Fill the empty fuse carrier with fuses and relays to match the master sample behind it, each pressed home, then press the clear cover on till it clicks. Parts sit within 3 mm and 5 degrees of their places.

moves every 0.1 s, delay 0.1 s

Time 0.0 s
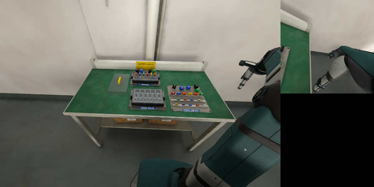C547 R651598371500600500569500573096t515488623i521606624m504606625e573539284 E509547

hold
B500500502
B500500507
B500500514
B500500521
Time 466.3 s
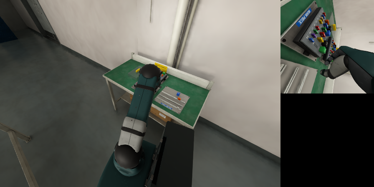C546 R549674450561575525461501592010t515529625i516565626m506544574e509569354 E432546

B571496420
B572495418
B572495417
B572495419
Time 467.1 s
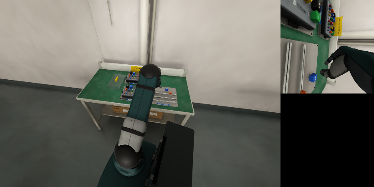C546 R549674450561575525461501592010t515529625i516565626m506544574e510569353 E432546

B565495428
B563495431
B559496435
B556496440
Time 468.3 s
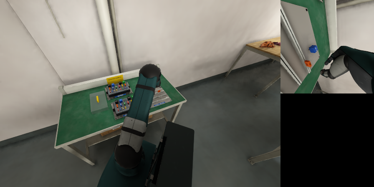C546 R549674450561575525461501592010t515529625i516565626m506544574e510569353 E432546

R498500500 B512499488
B506499494
hold
hold
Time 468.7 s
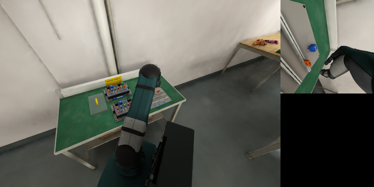C546 R548674450561575526461501592010t515529625i516565626m506544574e510569352 E432546

hold
R499510499501499499500 B500500500
R499520499501499498500
R498525499501498498500
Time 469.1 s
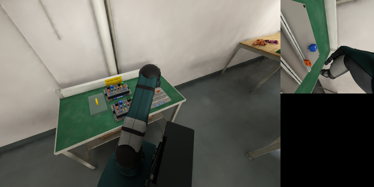C546 R548677450562574526460501592010t515529625i516565626m506544574e511572354 E432546

R498525499502498497500
R499519499
R499513499501499499500
R499507499
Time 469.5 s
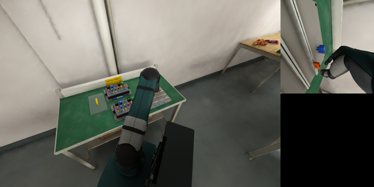C546 R547686450563572529458500591010t515529625i516565626m506544574e511578357 E432546

hold
hold
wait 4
R500505500
R501510499
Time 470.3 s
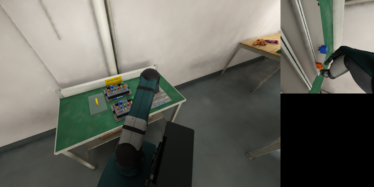C546 R547688450564571530458500591010t515529625i516565626m506544574e512579357 E432546

R501511499
R500508500
R499505500
hold
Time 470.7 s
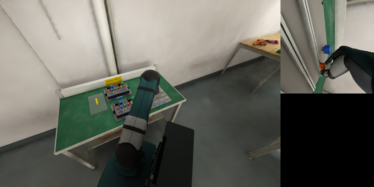C546 R547692450564571529458500591010t515529625i516565626m506544574e512581358 E432546

hold
Rt500506500i500494500
hold
Rt500506500i500494500
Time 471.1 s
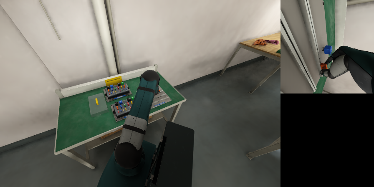C546 R547692449564571530458500591004t515533625i516561626m506544574e512581359 E432546

Rt500506500i501494500
Rt500505500i501494500
Ri500497500
Rt500504498i500495498
